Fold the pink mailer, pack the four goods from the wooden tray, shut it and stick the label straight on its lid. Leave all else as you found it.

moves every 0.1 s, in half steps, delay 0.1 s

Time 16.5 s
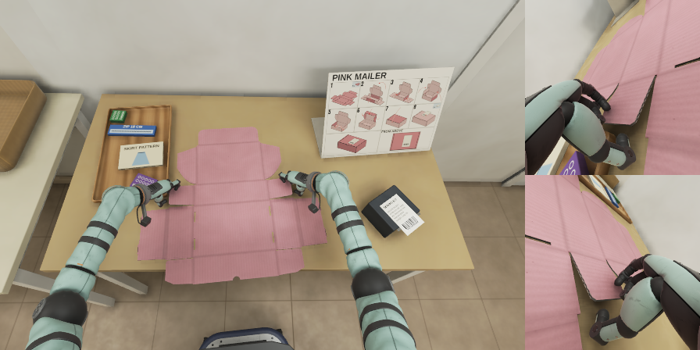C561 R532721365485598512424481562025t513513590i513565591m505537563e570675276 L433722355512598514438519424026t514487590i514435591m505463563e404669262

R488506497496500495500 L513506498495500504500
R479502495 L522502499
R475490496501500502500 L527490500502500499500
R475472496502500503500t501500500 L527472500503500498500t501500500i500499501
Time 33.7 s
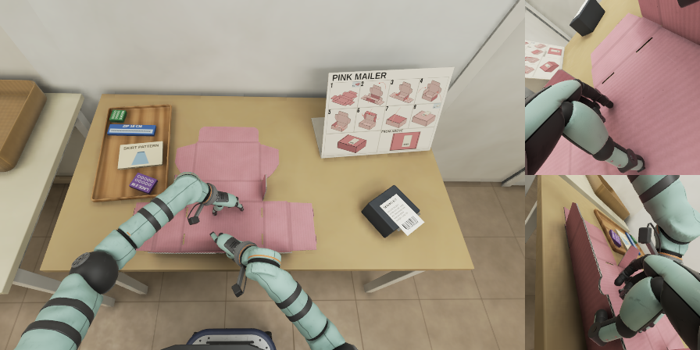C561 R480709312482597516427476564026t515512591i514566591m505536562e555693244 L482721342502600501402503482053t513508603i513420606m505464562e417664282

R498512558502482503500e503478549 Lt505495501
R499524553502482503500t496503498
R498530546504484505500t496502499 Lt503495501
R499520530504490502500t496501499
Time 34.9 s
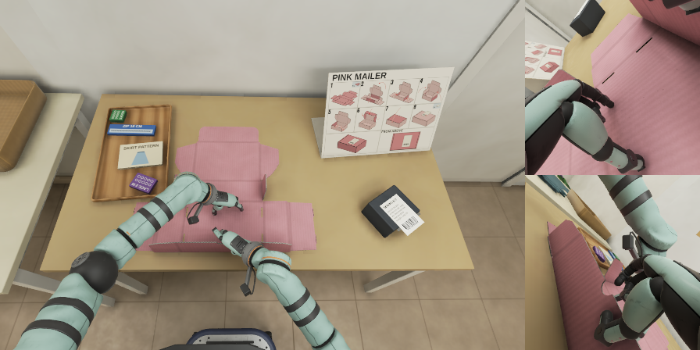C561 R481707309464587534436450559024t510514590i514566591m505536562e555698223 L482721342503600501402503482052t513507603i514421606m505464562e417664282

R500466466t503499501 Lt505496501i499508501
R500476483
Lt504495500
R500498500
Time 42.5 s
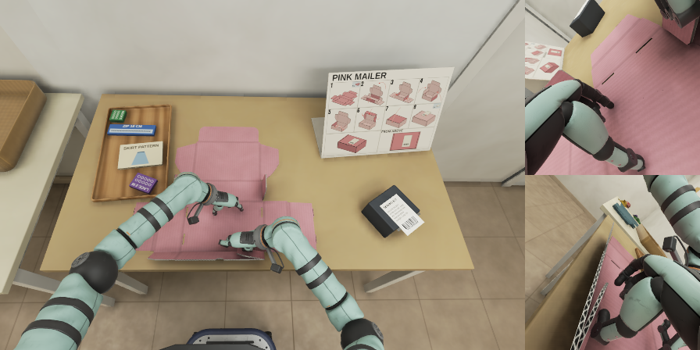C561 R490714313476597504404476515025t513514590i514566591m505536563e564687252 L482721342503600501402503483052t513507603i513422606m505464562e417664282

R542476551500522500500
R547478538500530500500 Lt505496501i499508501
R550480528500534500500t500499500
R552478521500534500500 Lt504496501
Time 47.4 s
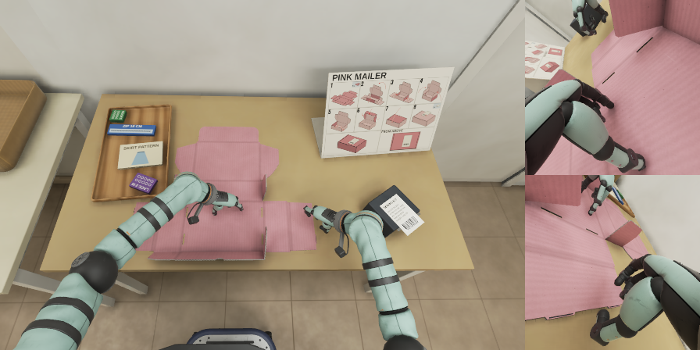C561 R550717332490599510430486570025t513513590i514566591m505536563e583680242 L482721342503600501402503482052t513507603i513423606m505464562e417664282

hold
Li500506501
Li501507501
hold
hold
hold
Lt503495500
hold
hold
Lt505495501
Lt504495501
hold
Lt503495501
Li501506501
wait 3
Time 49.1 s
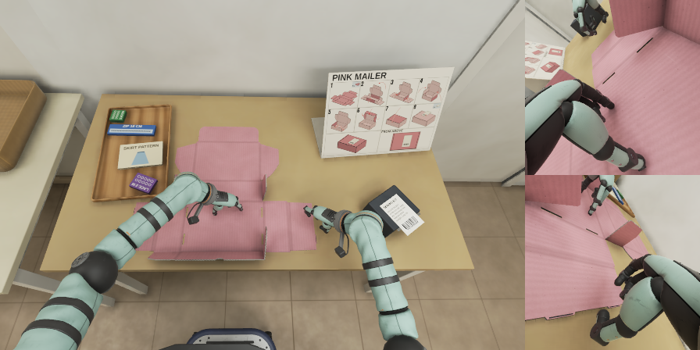C561 R550717332490599510430486570025t513513590i514566591m505536563e583680242 L482721342503600501402503482051t514507603i513423607m505464562e417664282

hold
Li501505500
hold
R498504501 L496516495i501504500
R498522501 L496512495t503495500
R497534500 L496504495
R494526499 L496498495t503496500i500505501
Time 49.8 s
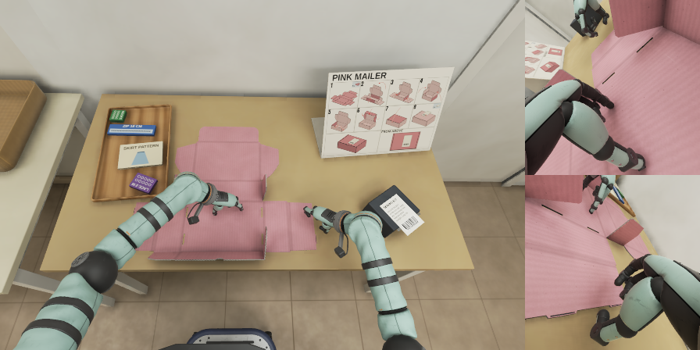C561 R550720332490599510430486570025t513513590i514566591m505536563e582682242 L482721342503600501402503482051t514507603i513422606m505464562e416664282

R496512498 L498496497i500506501
R498506497 L498506497t503499501
R495506496 L499516496t500500501
R490502497 L496518495t501500500i500502500
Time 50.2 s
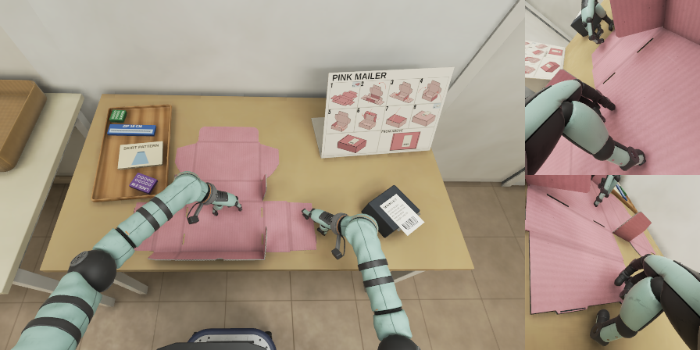C561 R549724332490599510430486570025t513513590i514566591m505536563e581683241 L482721342503600501402503482047t516505604i513427607m505464562e417664282

R487500499 Lt501498500i501500500
R484500502 Lt501498500
R485500503 Li501499500
Li501499500
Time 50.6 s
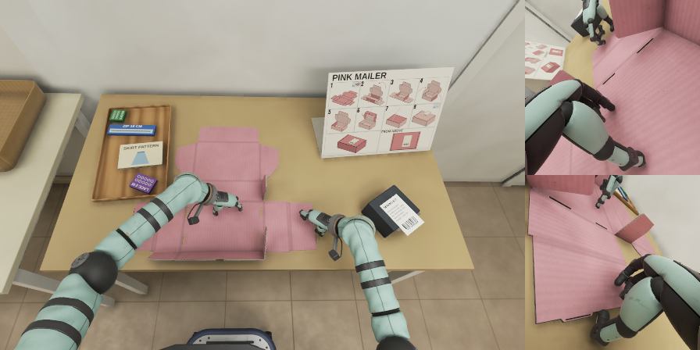C561 R547724332490599510430486570026t512512591i514566591m505536563e580683242 L482721342503600501402503482047t515504603i513427607m505464562e417664282

R493500500 Lt501498500
Rt502502500 Li502499500
Lt502498500
R494496502t503503499 Li502499500
R494490502t504503499 Lt503499500i502499500
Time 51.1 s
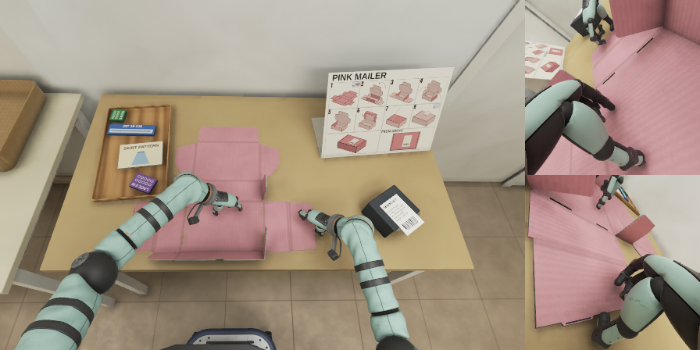C561 R547724332490599510429486570027t511512591i514566591m505536563e580683242 L482721342503600501402503482047t515504603i513426606m505464562e417664282

R491484501e496502501
R491480501t504503499
R488478501 Li501499501
R488476501t505504498 Li501498500
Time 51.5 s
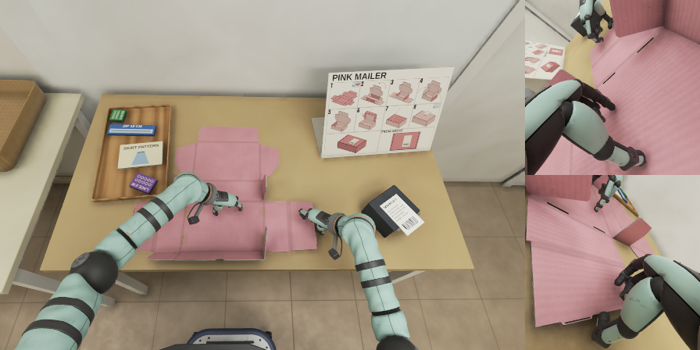C561 R546721332490599510429486569027t511512591i514566591m505536563e580683242 L482721342503600501402503482047t516504603i513426607m505464562e417664282

R486472501
R484472502
R481474501t506504498
R481476501
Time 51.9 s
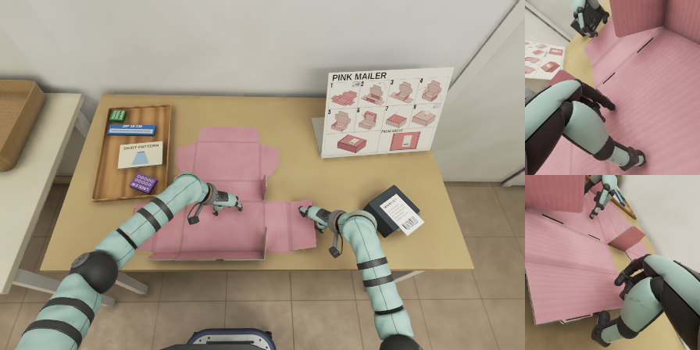C561 R545715332490599510429486569026t512513591i514566591m505536563e582681243 L482721342503600501402503482047t516504603i513426606m505464562e417664282

R480478502
R477480502
R474482502t505503499
R474484502t504502499
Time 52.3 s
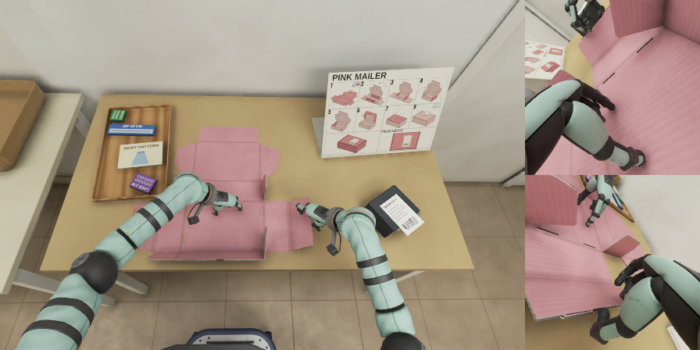C561 R542710332490599510429486569024t514514590i514566591m505536563e582680244 L482721342503600501402503482047t515504603i513426606m505464562e417664282

R474486502
R481492501t503501500 Li501499501
R506502501t502500500
R528516502t501499500 Li501499500
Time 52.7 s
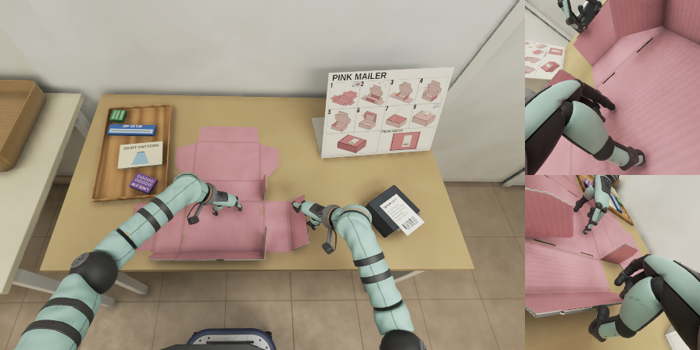C561 R540708332490599510429486569023t517515589i514566591m505536563e583680245 L482721342503600501402503482046t516504603i513426607m505464562e417664282

R536534501502500503500t498498501 Li501498499
R532546499505500504500t497498501 Li501497499
R527552500505500504500t497499501e484522482
R523546501505502504500
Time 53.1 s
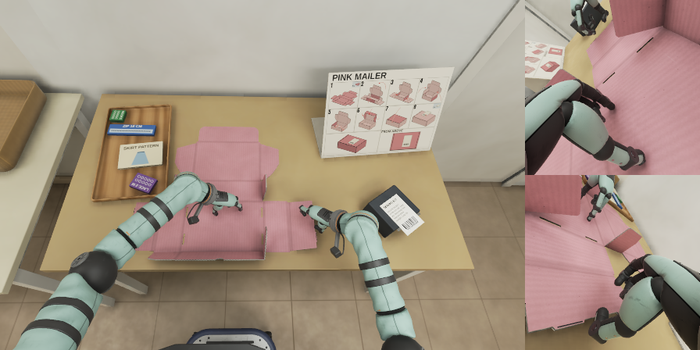C561 R547718332487598512430482569025t515513590i514566591m505536563e581682241 L482721342503600501402503482047t516504603i513425606m505464562e417664282

R512528499
Li501498500
R500498500500500500500
hold
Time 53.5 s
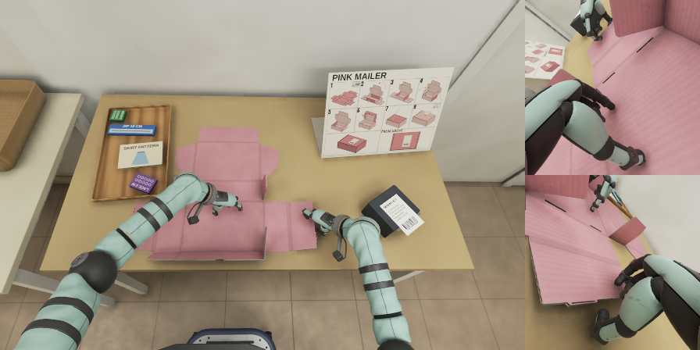C561 R549722332486598514430481569025t514513591i514566591m505536563e580684240 L482721342503600501402503482047t516504603i513425606m505464562e417664282

hold
Li500499500
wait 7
Li501500501
hold
Li501499500
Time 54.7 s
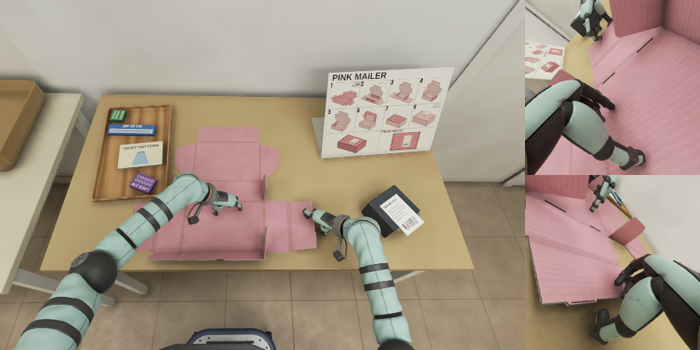C561 R549722332486598514430481569025t514513591i514566591m505536563e580684240 L482721342503600501402503482046t516504603i513426607m505464562e417664282

hold
Li501497499
hold
hold
hold
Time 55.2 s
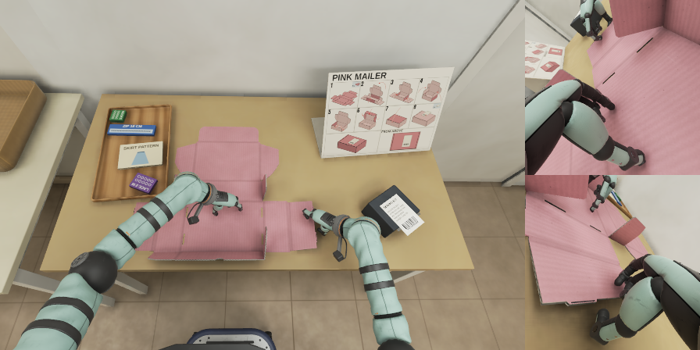C561 R549722332486598514430481569025t514513591i514566591m505536563e580684240 L482721342503600501402503482047t516504603i513425606m505464562e417664282

Li501499500
Li501498500
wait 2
Li500499500
hold
R497500500
R494506499501500502500
R492510499 Li501500501
R486504501501500502500
R478494501501498502500t500503500i500497501
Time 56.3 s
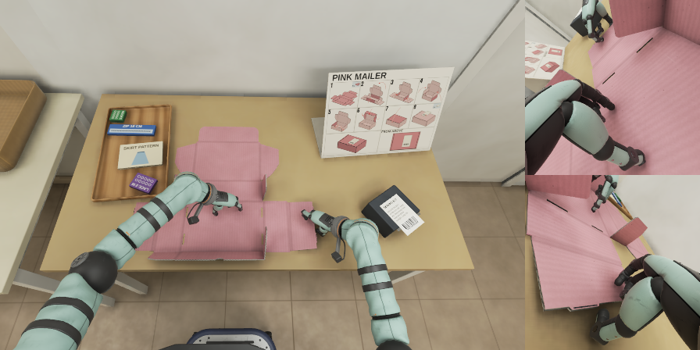C561 R547723332485598515431479569025t514513591i514565591m505536563e579685239 L482721342503600501402503482047t516504603i513426607m505464562e417664282

R473476500502492503500t500502500i500498500m500500499
R473462497506488505500t499500500i500500501m500501500 Li501499500
R479456495509482509500t500501500i500499500m500501500 Li501498499
R484456494508478511500t500502499i500496499m500500499 Li501497499
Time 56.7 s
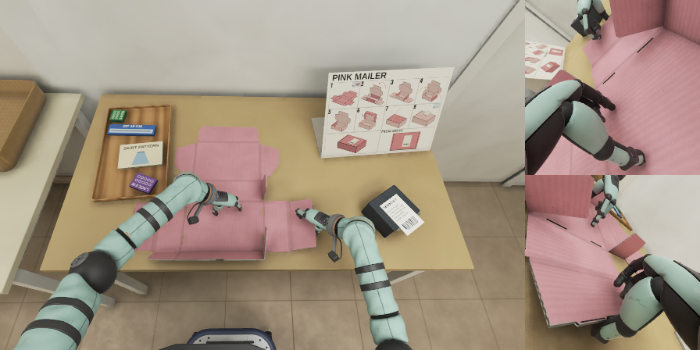C561 R542716331480596517426474561023t513515591i514564592m505537562e580684240 L482721342503600501402503482047t516504603i513426607m505464562e417664282

R485456493508474511500t501506499i501493498m500500497
R483458493507472510500
R480456492503474508500t501507498i501494498m500500497 Li500498500
R478456494502474506500t500503499i500499499m500500497
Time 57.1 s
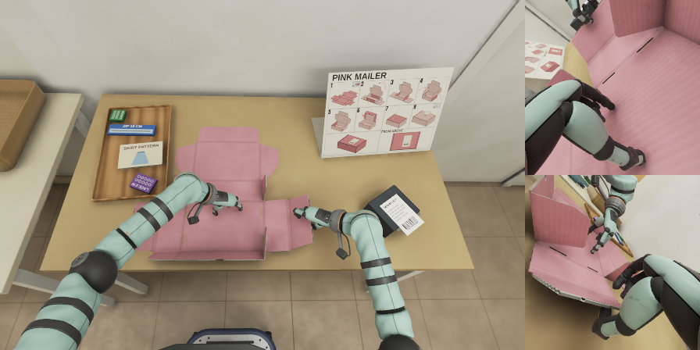C561 R538707330470594517417465544014t514520590i515557590m505537559e582681243 L482721342503600501402503482047t516504603i513425606m505464562e417664282

R476458495500472503500t500503499i500498499
R472462495499472498500t500499500i500501501m500500497
R470466497498472494500t500502499i500499500
R470468497496474491500t501500500i500501501m500500498
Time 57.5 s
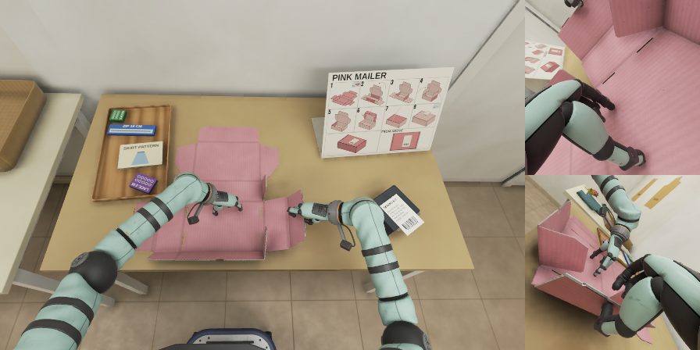C561 R532699328468594510409466526013t513521589i515556589m505537556e583676251 L482721342503600501402503482047t516504603i513426606m505464562e417664282

R470470497495476486500t501502500i500499500m500500498
R469474498497480485500t501499500i500501500m500500498
R469478498498488487500t500502499i500499499m500501498
R472482498497496485500
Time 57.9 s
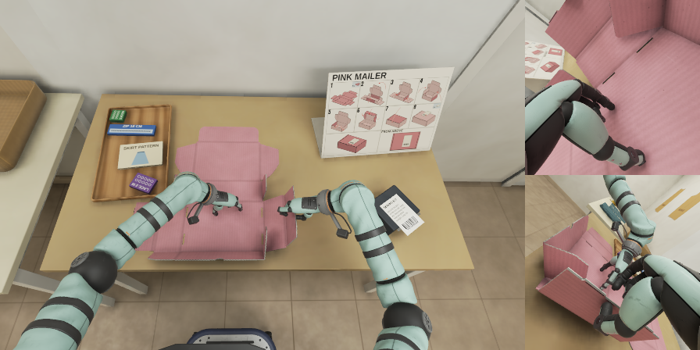C561 R526694327477597504404476513013t514521589i515556589m505537553e583670259 L482721342503600501402503482047t516504603i513426606m505464562e417664282

R473484500496500481500t501508498i501493499e490486524
R473486500498502480500t501508498i501493499
R471490501498500484500i501494499 Li501499500
R468490501499500488500t501506499i501495500
